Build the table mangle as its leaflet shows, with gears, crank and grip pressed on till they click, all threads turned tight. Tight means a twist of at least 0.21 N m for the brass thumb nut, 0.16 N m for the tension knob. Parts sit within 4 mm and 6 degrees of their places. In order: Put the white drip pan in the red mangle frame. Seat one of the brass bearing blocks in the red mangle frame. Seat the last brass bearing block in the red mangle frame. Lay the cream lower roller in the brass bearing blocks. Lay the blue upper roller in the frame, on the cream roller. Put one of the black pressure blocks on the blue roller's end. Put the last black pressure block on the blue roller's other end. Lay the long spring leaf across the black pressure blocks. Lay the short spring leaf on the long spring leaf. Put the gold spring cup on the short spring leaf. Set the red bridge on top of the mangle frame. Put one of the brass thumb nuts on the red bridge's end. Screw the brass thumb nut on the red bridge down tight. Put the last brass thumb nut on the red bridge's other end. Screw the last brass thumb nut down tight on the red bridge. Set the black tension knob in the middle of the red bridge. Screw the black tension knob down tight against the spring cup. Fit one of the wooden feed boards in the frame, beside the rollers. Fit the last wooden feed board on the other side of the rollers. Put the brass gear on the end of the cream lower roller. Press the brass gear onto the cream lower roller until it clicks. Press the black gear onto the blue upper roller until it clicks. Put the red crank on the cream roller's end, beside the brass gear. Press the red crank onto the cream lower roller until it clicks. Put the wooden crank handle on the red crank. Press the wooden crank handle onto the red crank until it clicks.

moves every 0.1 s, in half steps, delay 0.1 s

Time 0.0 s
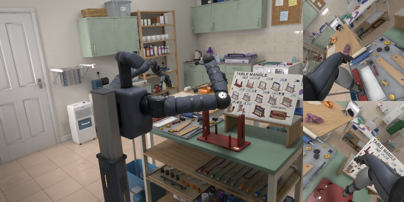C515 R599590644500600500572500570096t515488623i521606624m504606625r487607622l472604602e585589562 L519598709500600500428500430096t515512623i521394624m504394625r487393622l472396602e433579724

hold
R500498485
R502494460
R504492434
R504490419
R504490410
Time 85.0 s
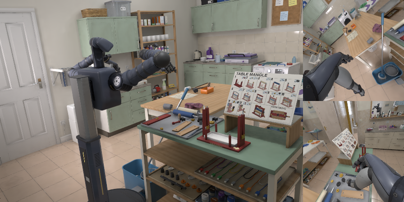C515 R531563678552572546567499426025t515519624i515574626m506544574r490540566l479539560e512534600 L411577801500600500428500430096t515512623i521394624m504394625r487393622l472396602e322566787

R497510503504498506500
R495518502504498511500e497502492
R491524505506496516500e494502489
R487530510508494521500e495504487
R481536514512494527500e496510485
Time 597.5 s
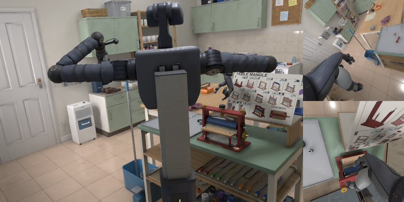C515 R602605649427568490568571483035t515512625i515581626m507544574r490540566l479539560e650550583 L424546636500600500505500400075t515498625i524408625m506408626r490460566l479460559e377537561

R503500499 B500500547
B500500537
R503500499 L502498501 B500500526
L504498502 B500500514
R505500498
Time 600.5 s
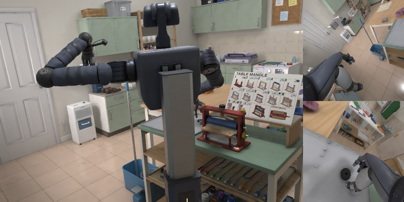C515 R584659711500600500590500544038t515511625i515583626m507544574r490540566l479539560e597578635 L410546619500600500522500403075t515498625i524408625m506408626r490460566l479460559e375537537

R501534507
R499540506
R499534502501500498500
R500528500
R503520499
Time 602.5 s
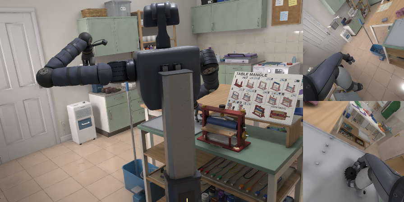C515 R584669712500600500590500544025t515517624i515571625m507544574r490540566l479539560e589582635 L410546619500600500522500403075t515498625i524408625m506408626r490460566l479460559e375537537

Rm500500497r500500497l501500497
Rt502522495i502480494m500500497r500500497l501500497
Rm500500497
Rm500500497r500500497l500500498
R500498500m500500497r500500497l500500498
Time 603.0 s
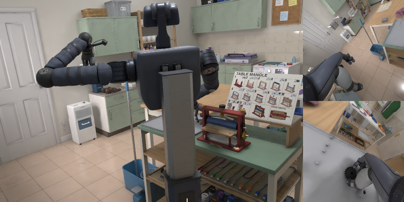C515 R584669712500600500590500544023t515519624i515569625m507544569r490540561l479539555e589582635 L410546619500600500522500403075t515498625i524408625m506408626r490460566l479460559e375537537

R499488502
R499472502m500500497r500501498l500501498
R500450500e535472504
R502432496499502502500e546464505
R506424481492508509500t501522495m500501498r499501499l500501499e555462498
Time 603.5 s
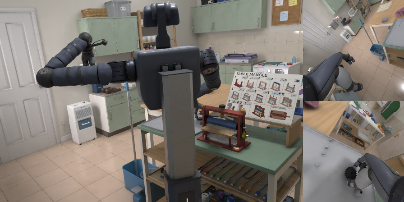C515 R584663712500600500590499544023t515519624i515569625m507544564r490540558l479540552e593579635 L409546619500600500522500403075t515498625i524408625m506408626r490460566l479460559e375537537

R509422463486516518500e563462490
R513426445482520523500
R513432429479520524500r500502499l500501499
R512436420479520524500
R512438416480520522500
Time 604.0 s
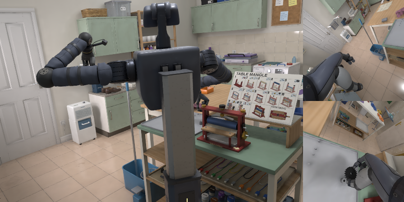C515 R586643700485598490594517530023t515519624i515569625m507545562r490542557l478541551e611570631 L410546619500600500522500403075t515498625i524408625m506408626r490460566l479460559e375537537

R510438415480520522500
R508438414479520524500
R508438414479520524500e556462455
R508438416479520524500
R507440418479520524500
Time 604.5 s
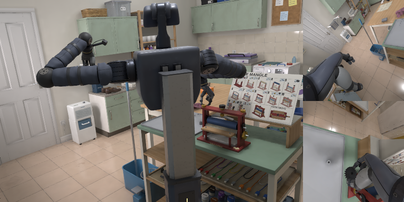C515 R588626677463590478591540508023t515519624i515569625m507545562r490543556l478542551e628562620 L410546619500600500522500403075t515498625i524408625m506408626r490460566l479460559e375537537

R505442417477520523500
R504442419477518523500
R505442424477518523500
R504448430481518520500
R502454440485514515500t500522495
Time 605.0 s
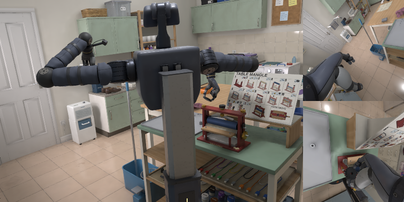C515 R588610655442576471581556483023t515519624i515569625m507545562r490543556l478542551e640551606 L410546619500600500522500403075t515498625i524408625m506408626r490460566l479460559e375537537

R502460449488510512500
R501466457490506509500
R500478474
hold
R500500500499500502500
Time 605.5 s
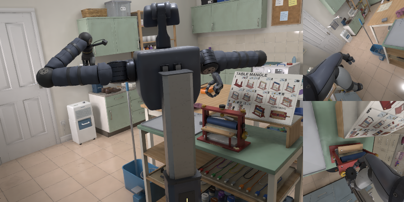C515 R589600642433567470574561471023t514519624i515569625m507545562r490543556l478542551e645543597 L410546619500600500522500403075t515498625i524408625m506408626r490460566l479460559e375537537

hold
hold
hold
B500500495
B500500484
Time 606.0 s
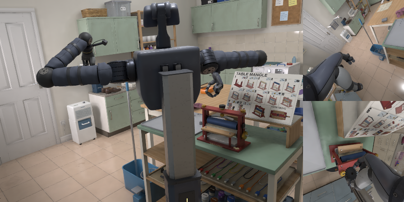C515 R589600642432567470573561471023t514519624i515569625m507545562r490543556l478542551e645543596 L410546619500600500522500403075t515498625i524408625m506408626r490460566l479460559e375537537

B500500471
R504500500500502500500 L504500502 B500500460
B500500451
L504498502 B500500442
B500500435
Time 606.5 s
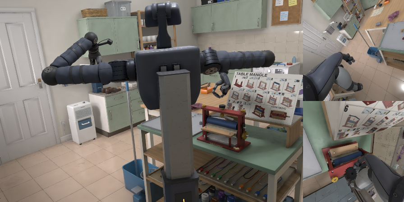C515 R600600633429567478569561462023t514519624i515569625m507545562r490543556l478542551e651543581 L420546631500600500511500401075t515498625i524408625m506408626r490460566l479460559e376537553

R501500498 B500500429
B500500425
L503500499 B500500422
B500500421
B500500422
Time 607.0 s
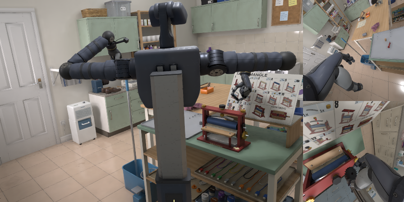C515 R623600607426567498557561445023t514519624i515569625m507545562r490543556l478542551e657543544 L448546654500600500484500401075t515498625i524408625m506408626r490460566l479460559e385537591

B500500425
B500500430
B500500436
B500500444
L497500501 B500500453
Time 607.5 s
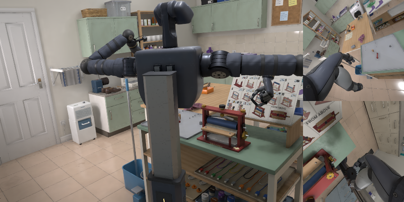C515 R637600576428567518540561432023t514519624i515569625m507545562r490543556l478542551e653543505 L482546668499600500458500409075t515498625i524408625m506408626r490460566l479460559e404537624

B500500463
R499498502 B500500474
L496500500 B500500486
R498500504
hold
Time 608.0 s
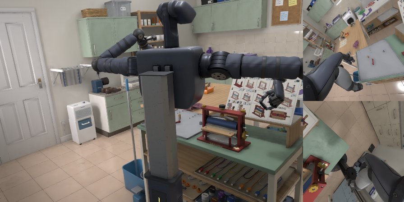C515 R641600561431567527531561427023t514519624i515569625m507545562r490543556l478542551e648543489 L498546671499600500447500415075t515498625i524408625m506408626r490460566l479460559e416537638

hold
hold
hold
R499510491502508510500
R496520485503516519500
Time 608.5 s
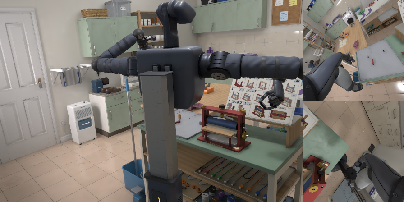C515 R641600561431567527531561427023t514519624i515569625m507545562r490543556l478542551e648543489 L498546671500600500447500415075t515498625i524408625m506408626r490460566l479460559e416537637

R494528484503522523500
R493534486505522524500
R491540490505522524500
R491542496504522526500
R488548502504522526500
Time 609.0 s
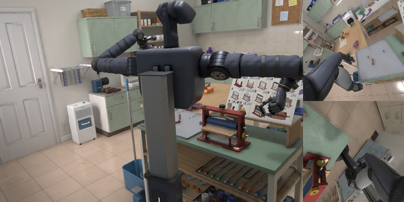C515 R639607558425551542504567426023t514519624i515569625m507545562r490543556l478542551e647541485 L498546671500600500447500415075t515498625i524408625m506408626r490460566l479460559e416537637

R489552506504522526500
R489556510503520528500
R487558514503518528500
R488562519502518527500
R490562524501518529500
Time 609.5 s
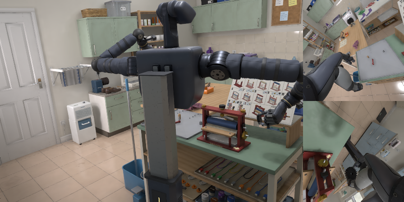C515 R636621561424530558473567431023t514519624i515569625m507545562r490543556l478542551e648548489 L498546671500600500447500415075t515498625i524408625m506408626r490460566l479460559e415537637

R491562531501518529500
R492562538501516529500
R494558545501514529500
R494550550502514527500
R489536550502512520500
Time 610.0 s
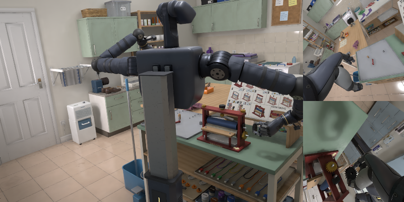C515 R634637570429509569446556437023t514519624i515569625m507545562r490543556l478542551e648567501 L498546671500600500447500415075t515498625i524408625m506408626r490460566l479460559e416537637

R486522544500508515500
R489510526
R494502508
Rt502522495
hold
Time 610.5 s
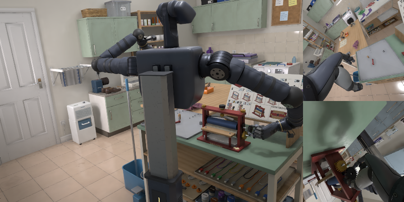C515 R631642580432500574436549441023t514519624i515569625m507545562r490543556l478542551e645576509 L498546671500600500447500415075t515498625i524408625m506408626r490460566l479460559e416537637

hold
hold
hold
R503500499
hold
hold
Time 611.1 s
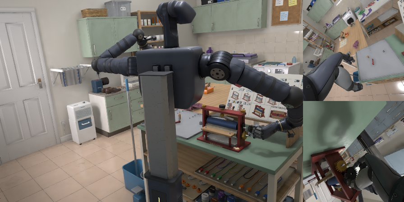C515 R632642579432501574436549441023t514519624i515569625m507545562r490543556l478542551e645576509 L498546671500600500447500415075t515498625i524408625m506408626r490460566l479460559e416537637

hold
R499500502504500500500
R500498504510498498500
R499500506511498496500
R497500507506498496500
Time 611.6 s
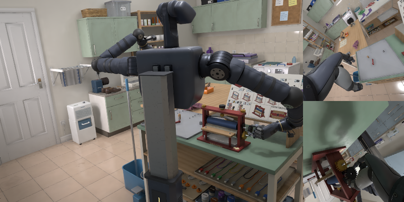C515 R632642580432498573437552442023t514519624i515569625m507545562r490543556l478542551e645577509 L498546671500600500447500415075t515498625i524408625m506408626r490460566l479460559e416537637

R495500507
R494500508
R492500508
R492498508
R492500508
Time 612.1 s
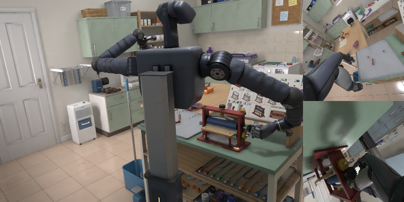C515 R630642582431498573438554443023t514519624i515569625m507545562r490543556l478542551e645577509 L498546671500600500447500415075t515498625i524408625m506408626r490460566l479460559e416537637

R492500508
R492500508e503496503
R494500508e504494506
R495498507
hold
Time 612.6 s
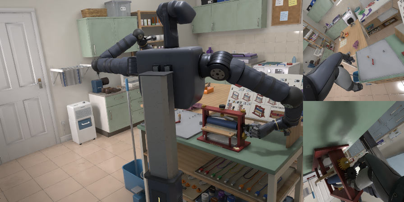C515 R628642584431498573438554443023t514519624i515569625m507545562r490543556l478542551e646577510 L498546671500600500447500415075t515498625i524408625m506408626r490460566l479460559e416537637

hold
R500500500
hold
R496500505502500501500t503534489i505469488m500500501r500500501l501500501
R491500511504498502500t506549478i509455476
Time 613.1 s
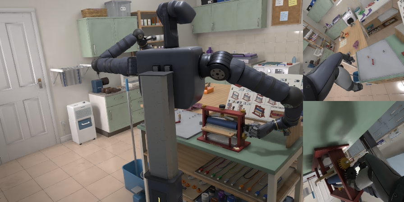C515 R628642584431498573438554443023t515519624i515569625m507545562r490543556l478542551e646577511 L498546671500600500447500415075t515498625i524408625m506408626r490460566l479460559e416537637

R487500514t507549477i505454474
R489502515t512548478i500454474r500500499
R487500514t513546478i506451473
R485500515t511545479m500500499l500500499
R481500518502500501500
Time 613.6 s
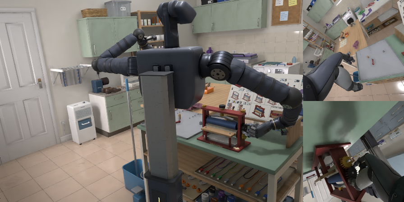C515 R626642587431496572438554443020t513523623i515572625m507545563r490543556l479542551e645578512 L498546671499600500447500415075t515498625i524408625m506408626r490460566l479460559e416537637

R478500521
R477500523
R477500523t507546478i509451475
hold
hold
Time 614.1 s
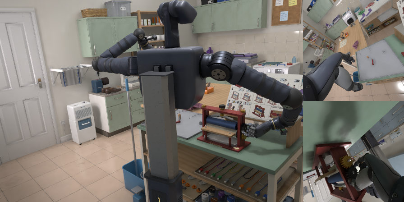C515 R626642588431496572438555444020t512524623i515572624m507545562r490543556l478542551e645578512 L499546670499600500447500415075t515498625i524408625m506408626r490460566l479460559e416537637

hold
hold
hold
R488500508
R496500498
R502500490
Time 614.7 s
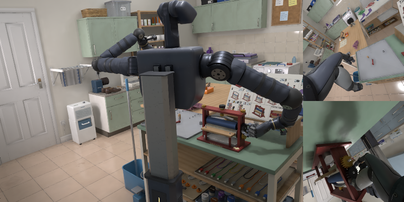C515 R626642588431495572438555444020t511524623i515573624m507545562r490543556l478542551e645578512 L498546671499600500447500415075t515498625i524408625m506408626r490460566l479460559e416537637

R510500482
R512500483 L503498499
R508502486
L504498495
R505502489
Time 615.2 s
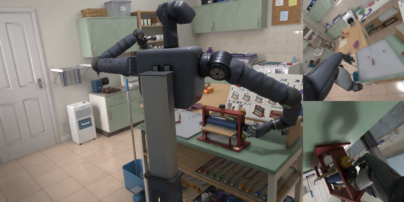C515 R627642586430495572438555444020t513524623i516573624m507545562r490543556l478542551e645578512 L498546672500600500447500415075t515498625i524408625m506408626r490460566l479460559e416537637

hold
hold
R502500496500500500500
hold
hold
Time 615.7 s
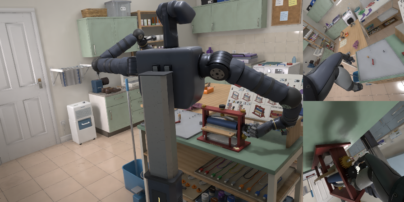C515 R627642586431495572438555444020t513524623i516573624m507545562r490543556l478542551e645578512 L498546672500600500447500415075t515498625i524408625m506408626r490460566l479460559e416537638

hold
R500500500 L498500499
hold
hold
hold
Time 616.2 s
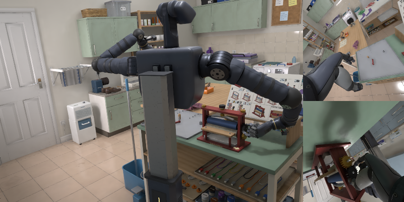C515 R627642587431495572438555444020t513524623i515573624m507545562r490543556l478542551e645578512 L498546671500600500447500415075t515498625i524408625m506408626r490460566l479460559e416537638

R500500500
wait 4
Rt503527492i504469491
Rt500503500i500497500
Rt500499500i500501500
Rt500499500i499503500
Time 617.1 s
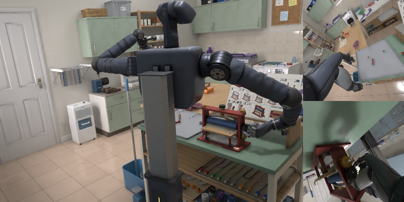C515 R627642586431495572438555444022t512522624i516574625m507545562r490543556l478542551e645578512 L498546671500600500447500415075t515498625i524408625m506408626r490460566l479460559e416537637

Rt500498499i500503500
Rt501491499i500507500m500499502r500499502l500499501
Rt502488500i500510500m500499507r500499504l500498503
Rt502492501i500506500m500498507l501498506
Rt502498501i500501500m500499507r500499506
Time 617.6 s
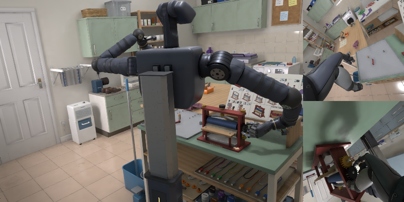C515 R627641587431495572438555444037t514512623i515584625m507544567r490542559l478540553e645578512 L498546671500600500447500415075t515498625i524408625m506408626r490460566l479460559e416537637

Ri500497501m500500505
Ri500497500m499501504r500499505l500500502
Ri500498500r500500502l500500502
Rr500500502
Rm500500501l500500502
hold
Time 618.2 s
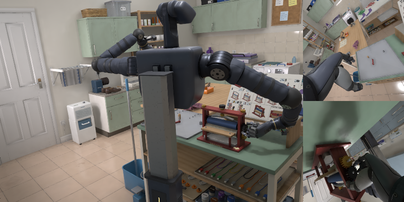C515 R627642587431495572438555444035t515512624i515581625m506544574r490541565l479539558e645578512 L498546671500600500447500415075t515498625i524408625m506408626r490460566l479460559e416537637

R507500488
R523502466498500499500
R537502450498498499500
R541502446499496497500
R543496445502492494500
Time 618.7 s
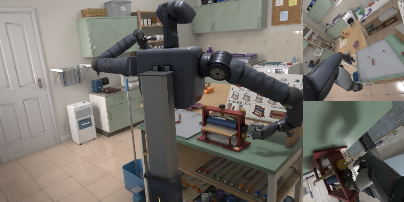C515 R632642579430496571439555443035t515512624i515581625m506544574r490541566l478539560e645577510 L498546671500600500447500415075t515498625i524408625m506408626r490460566l479460559e416537637

R546486439507486488500
R544476438512480481500
R535464443516476478500
R523454451516474478500
R513448460516474478500
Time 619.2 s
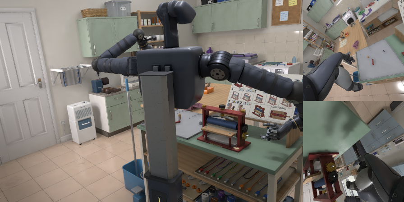C515 R643636563419501559457568440035t515512624i515581625m506544574r490541566l478539560e647570505 L498546671500600500447500415075t515498625i524408625m506408626r490460566l479460559e416537637

R505442467516474478500
R501436472516474478500
R498434475513474480500
R492434477513476480500
R491432481515476480500
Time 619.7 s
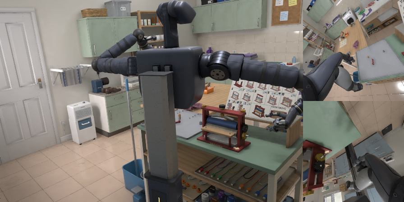C515 R643620554409512539487582444035t515512624i515581625m506544574r490541566l478539560e649555494 L498546671500600500447500415075t515498625i524408625m506408626r490460566l479460559e416537637

R488432482515474480500
R486434483516474478500
R483436484516474478500
R482438486515474480500
R481440488515474480500
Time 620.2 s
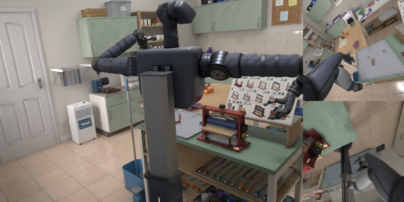C515 R639603548405526519516589457035t515512624i515581625m506544574r490541566l478539560e646540484 L498546671500600500447500415075t515498625i524408625m506408626r490460566l479460559e416537638

R481440488515474480500
R480444485515474480500
R478446484515476480500e474468469
R477448483515476480500
R476450479515476480500
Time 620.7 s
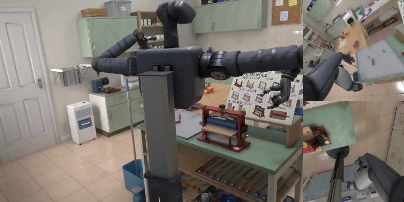C515 R634588544410543502541588477035t515512624i515581625m506544574r490541566l478539560e640529476 L498546671500600500447500415075t515498625i524408625m506408626r490460566l479460559e416537638

R479454473512478483500
R483464478509486489500
R492482488504494495500
hold
R502500501
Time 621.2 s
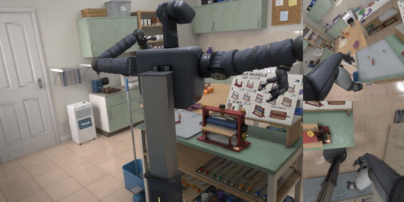C515 R630580539416553494554584490035t515512624i515581625m506544574r490541566l478539560e632521468 L497546671500600500447500415075t515498625i524408625m506408626r490460566l479460559e416537638

hold
Ri500501500
Rt500495501i501507501m500500509
Rt500486501i504515501m499510531
Rt500480499i505517500m499538546
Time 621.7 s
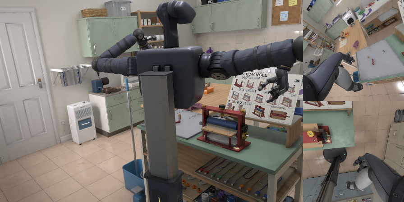C515 R630580539415553494553584490040t515509625i516586626m506543580r490541566l478539560e632521468 L498546671500600500447500415075t515498625i524408625m506408626r490460566l479460559e416537637

Rt500481498i506516498m500554539
Ri505510498m501545520
Rm501527503
Rm501514499
hold
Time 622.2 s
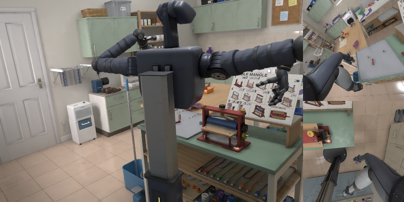C515 R630580539415553494553584490096t515488623i523605624m506601626r490541566l478539560e632521468 L498546671500600500447500415075t515498625i524408625m506408626r490460566l479460559e416537637

hold
B500500503
B500500511
B500500521
L498500499 B500500531
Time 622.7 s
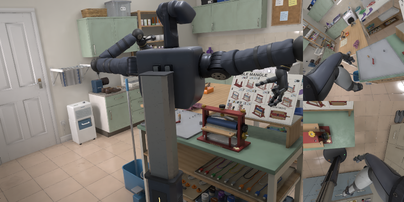C515 R630580541415553492553584491096t515488623i524605624m506606625r490541566l478539560e633521469 L495546671499600500449500414075t515498625i524408625m506408626r490460566l479460559e415537636

L496500500 B500500540
R498500504 B500500548
B500500556
R500500500500498500500 L498500499 B500500562
R500500500 B500500568
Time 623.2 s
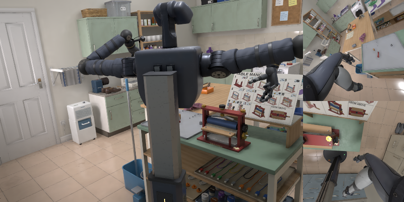C515 R628580561418553478554584501096t515488623i524605624m506607625r490541566l478539560e643522489 L472546665500600500465500406075t515498625i524408625m506408626r490460566l479460559e400537619

B500500573
L498500499 B500500577
B500500579
B500500581
B500500582
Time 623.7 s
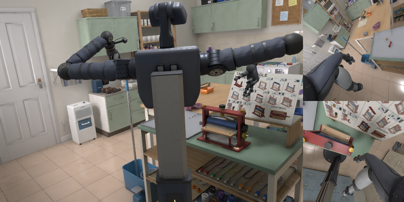C515 R617580591428553455552584516096t515488623i524605624m506607625r490541566l478539560e651522525 L438546648500600500492500400075t515498625i524408625m506408626r490460566l479460559e383537583

B500500581
B500500579
B500500576
B500500573
B500500567
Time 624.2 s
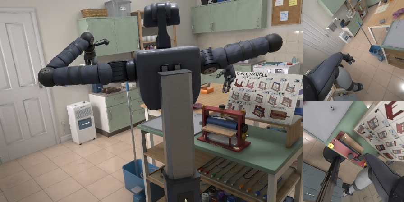C515 R597580619444553436545584530096t515488623i524605624m506607625r490541566l478539560e649522566 L410546620500600500522500402075t515498625i524408625m506408626r490460566l479460559e375537542

B500500561
B500500554
B500500546
L502500501 B500500537
R503500499 B500500529
